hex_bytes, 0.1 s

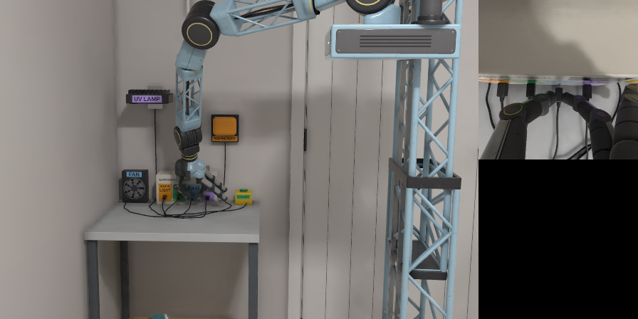R -178 485 2221, 2 89 45, 100 1 -7, 8, tips 0 -15 174, 30 121 160, 0 16 177, -30 127 155. Base. Camera 534, 0 15 99, 100 0 0

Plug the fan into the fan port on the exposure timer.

81C80B817800800800FFF800800800800800800800800800800800800800800800
